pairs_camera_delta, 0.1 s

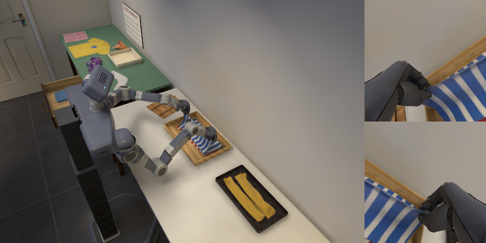R 187 109 1724, 21 64 74, 84 -51 20, 0, tips 16 38 123, 22 50 126, 4 48 125, -13 47 122, -28 49 109. L 33 -64 1921, 21 65 73, -84 50 -20, 0, tips 15 -42 125, 21 -54 126, 3 -48 126, -13 -47 121, -28 -49 109. Base. Camera 2159, 0 -75 -66

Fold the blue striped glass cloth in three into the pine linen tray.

R: position x=+9 y=+1 z=+9 rotation rx=-1.3 ry=-1.5 rz=+1.7 grip=+1 thumb thumb_x=+2 thumb_y=+14 thumb_z=-5 index index_x=-2 index_y=-12 index_z=-5 middle middle_x=+0 middle_y=-3 middle_z=-2 ring ring_x=+0 ring_y=+0 ring_z=+0 little little_x=+0 little_y=+0 little_z=+0 | L: position x=+9 y=+2 z=+9 rotation rx=-1.1 ry=-1.3 rz=+1.5 thumb thumb_x=+2 thumb_y=-19 thumb_z=-8 index index_x=-1 index_y=+10 index_z=-4 middle middle_x=+1 middle_y=+7 middle_z=-4 ring ring_x=+0 ring_y=+0 ring_z=+0 little little_x=+0 little_y=+0 little_z=+0 | base forward=+0 left=+0 turn_left=+0.0
